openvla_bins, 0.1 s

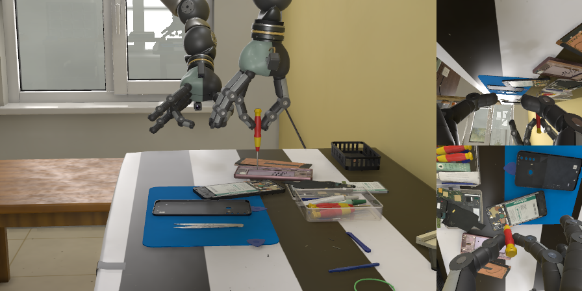R 73 -45 1178, -10 98 19, -98 -6 -19, 6, tips 0 -13 144, 23 78 145, 0 10 146, -23 78 145. L -34 -39 1351, 3 85 -53, 100 -1 5, 29, tips 0 24 129, 23 -102 129, 0 -23 131, -23 -103 129. Base. Camera 1051, 0 -97 -22

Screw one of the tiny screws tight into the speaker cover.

128 129 128 127 123 127 0 128 128 128 128 128 128 128 128 128 128 128 128 128 128 128 128 128 128 59 128 128 128 128 128 128 128 128 128 128 128 128 128 128 128
